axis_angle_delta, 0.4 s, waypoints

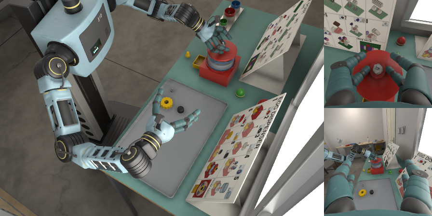R 532 -244 330, 21 98 -7, 97 -21 -13, 112, tips 19 -66 131, 19 66 131, -19 66 131, -19 -66 131. L 590 206 176, 79 5 -61, 6 -100 0, 51, tips 19 34 131, 19 -34 131, -19 -26 131, -19 25 131. Base. Camera 704 -698 1061, -25 49 -83, 94 34 -7

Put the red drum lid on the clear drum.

right position: 0.0 0.0 0.0
left position: 0.0 0.0 -0.1; rotation: 0.41 0.88 -0.24 0.1; gripper: 6.5; thumb: 0.0 0.8 0.0; index: 0.0 -0.8 0.0; middle: 0.0 -1.6 0.0; ring: 0.0 1.6 0.0
base: 0.0 0.0 0.0
